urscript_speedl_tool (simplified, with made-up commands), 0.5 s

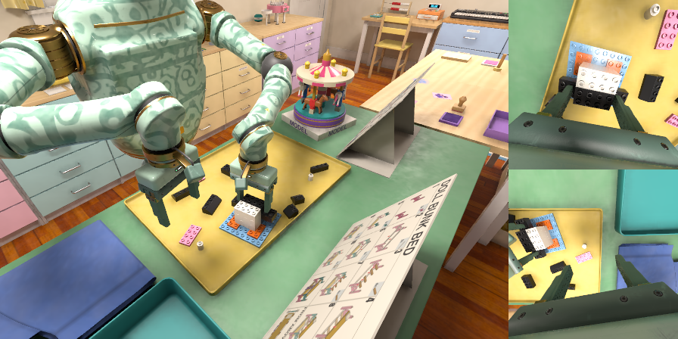R -157 401 392, 0 100 1, -51 1 -86, 79. L -9 525 526, -1 100 0, -86 -1 51, 74. Base. Camera 598, -1 62 78, 100 1 0

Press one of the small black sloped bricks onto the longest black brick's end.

right: speedl(in_tool([0.000, 0.000, 0.000, 0.00, 0.00, 0.00]), a=5)
right: rq_move(73)
left: speedl(in_tool([-0.004, -0.004, -0.049, 0.00, 0.00, 0.03]), a=5)
left: rq_move(84)
set_base([0.000, 0.000, 0.000])
